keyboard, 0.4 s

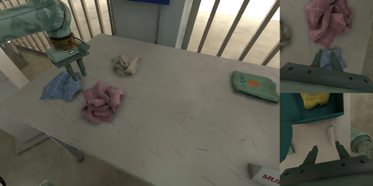R 401 217 78, 1 100 -1, -34 0 -94, 58. L -229 323 380, 0 100 0, -67 0 -74, 28. Base. Head 22 48. Camera 417, 0 74 67, 100 0 0

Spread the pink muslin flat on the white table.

R> a28 f2 w23 q14 x5 L> d1 f14 s4 e7
